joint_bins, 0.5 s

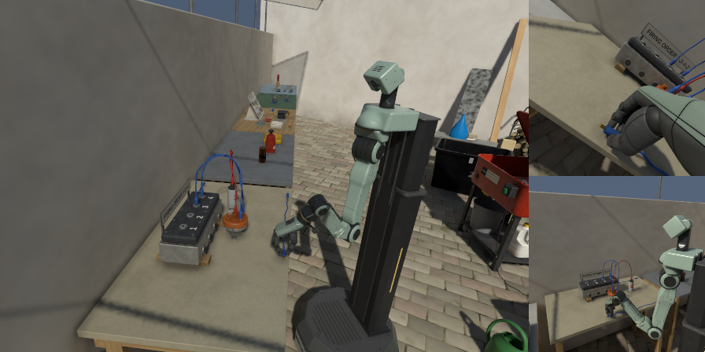R joints -26 1 136 -28 -108 31, 480 105 39, 1 -1 -100, 93 -36 1, 11, tips 19 38 149, 31 68 150, 8 68 150, -13 50 70. Torso joints 593. Base. Camera 887 1122 870, -26 -88 -40, -96 27 4

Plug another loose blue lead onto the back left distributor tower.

92 167 129 75 125 90 0 128 132 126 128 125 127 128 125 127 128 128 127 128 128 128 128
